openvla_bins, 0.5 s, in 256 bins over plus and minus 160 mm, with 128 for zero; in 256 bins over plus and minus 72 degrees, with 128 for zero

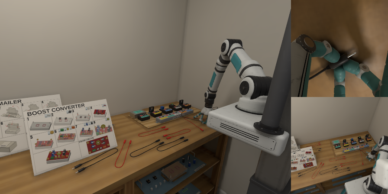R 509 224 1342, -3 95 30, -59 22 -78, 11, tips 0 -13 133, 110 -35 132, 8 11 133, -8 11 133, -111 -36 131. Base. Camera 570, 4 -96 -28

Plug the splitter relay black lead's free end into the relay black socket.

128 128 128 128 128 128 0 128 128 127 123 129 133 128 129 127 127 129 128 134 129 133 128 128 128
